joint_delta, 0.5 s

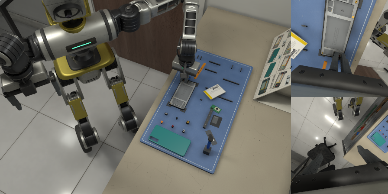R joints 155 36 -120 94 -40 102 -131, 359 -183 381, 0 0 -100, 0 100 0, 110. L joints 84 102 -97 133 -98 80 -19, 259 388 32, 0 0 -100, -77 -64 0, 9. Torso joints 339. Base. Camera 910 -45 1059, -52 19 -83, 40 92 -4

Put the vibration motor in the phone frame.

L498500498498498496499506 B500500500
